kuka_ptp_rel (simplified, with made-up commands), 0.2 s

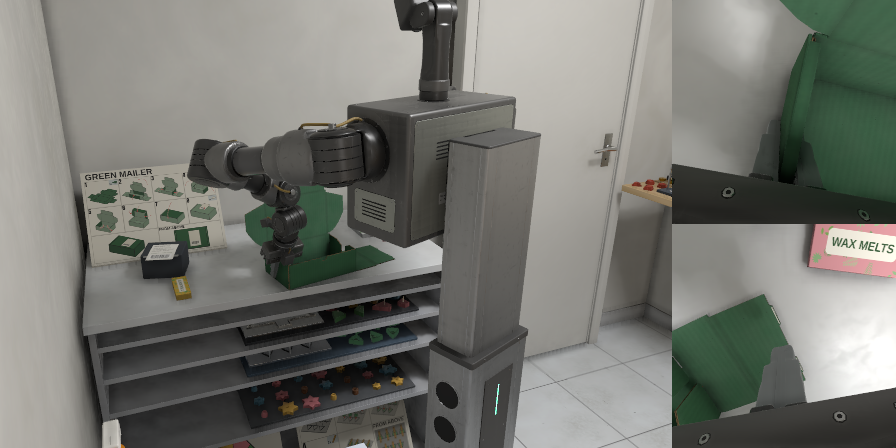R joints 90 38 -118 109 -63 -8 -1, 464 -275 69, 0 2 -100, -34 -94 -2, 0. L joints 82 14 -119 103 -55 -40 -14, 517 102 24, 43 -6 -90, -15 -99 0, 10. Torso joints 835. Base. Camera -750 969 728, 71 -62 -34, -66 -75 -1

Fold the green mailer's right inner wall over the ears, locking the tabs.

R: PTP_REL {A1 0.46, A2 0.83, A3 -2.09, A4 -1.17, A5 1.35, A6 0.42, A7 -9.52}
R: GRIP(1.5)
L: PTP_REL {A1 -0.13, A2 0.00, A3 -0.08, A4 -0.23, A5 0.30, A6 0.02, A7 -0.30}
L: GRIP(8.8)
SET_torso({t1 1.2})
